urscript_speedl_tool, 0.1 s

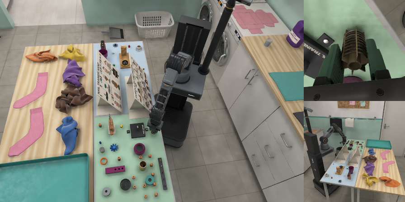R 109 1291 643, -1 100 -1, 93 0 -38, 36. Base. Camera 1347, 6 83 56, 100 -7 0

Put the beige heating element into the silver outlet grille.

speedl(in_tool([0.010, -0.014, -0.140, 0.00, 0.00, 0.00]), a=5)
rq_move(180)
set_base([0.000, 0.000, 0.00])
